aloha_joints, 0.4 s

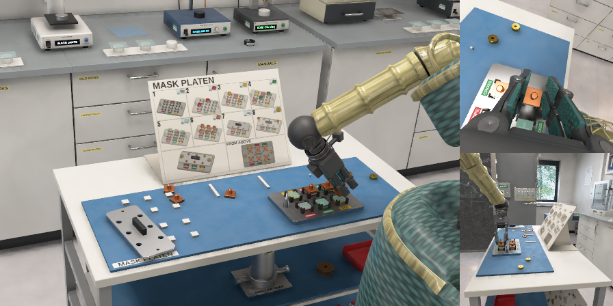R joints 130 28 42 116 -78 -92 -18, 643 -240 80, -3 -64 -77, -100 6 0, 29. Torso joints 572. Camera -551 823 963, 77 -45 -46, -48 -88 6
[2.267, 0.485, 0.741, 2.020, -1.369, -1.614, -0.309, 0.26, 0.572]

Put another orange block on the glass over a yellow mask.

[2.265, 0.483, 0.738, 2.022, -1.376, -1.608, -0.309, 0.18, 0.572]
